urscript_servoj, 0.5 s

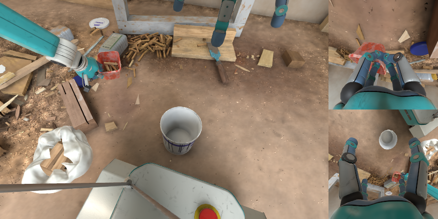R joints 97 23 -66 105 74 -100 9, 422 21 473, 0 0 -100, 0 100 0, 126, tips 0 -73 123, 72 0 123, 0 72 123, -72 0 123. L joints 56 52 -84 56 11 -15 73, 541 454 106, 49 6 -87, -84 29 -46, 1, tips 0 4 121, 7 0 123, 0 -10 124, -6 0 122. Torso joints 20. Camera 151 23 587, 53 18 -83, 33 -95 0
servoj([1.7010, 0.4019, -1.1567, 1.8301, 1.2923, -1.7393, 0.1588]) # right
rq_move(0) # right
set_thumb([0.000, -0.073, 0.123]) # right
set_index([0.072, 0.000, 0.123]) # right
set_middle([0.000, 0.072, 0.123]) # right
set_ring([-0.072, 0.000, 0.123]) # right
servoj([0.9711, 0.9127, -1.4735, 0.9824, 0.1952, -0.2669, 1.2658]) # left
rq_move(254) # left
set_thumb([0.000, 0.004, 0.121]) # left
set_index([0.007, 0.000, 0.123]) # left
set_middle([0.000, -0.010, 0.124]) # left
set_ring([-0.006, 0.000, 0.122]) # left
set_torso([0.020])

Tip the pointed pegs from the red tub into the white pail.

servoj([1.6790, 0.5947, -1.1496, 1.8783, 1.3335, -1.6907, 0.0293]) # right
servoj([1.0071, 1.0667, -1.4655, 1.5030, 0.1861, -0.6120, 1.3762]) # left
rq_move(255) # left
set_thumb([0.000, -0.012, 0.110]) # left
set_index([-0.019, 0.000, 0.102]) # left
set_middle([-0.001, 0.021, 0.101]) # left
set_ring([0.019, 0.000, 0.102]) # left
set_torso([0.021])
